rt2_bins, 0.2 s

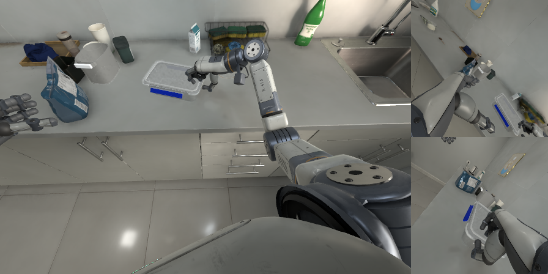R 539 -174 921, 23 29 -93, 56 74 37, 14, tips 17 26 106, 17 68 108, 7 43 74, -10 40 66, -21 40 59. L 417 202 1076, 49 -82 -31, -84 -54 10, 96, tips 15 12 123, 21 -106 124, 4 -106 125, -13 -107 122, -28 -104 102. Camera 104 -26 1305, 49 -20 -85, -38 -93 0

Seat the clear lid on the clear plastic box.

0 130 130 122 128 128 128 217 128 128 128 128 128 128 128 128 128 128 128 128 128 128 128 128 128 128 128 128 128 0 128 128 128 128 128 128 128 128 128 128 128 128 128 128 128
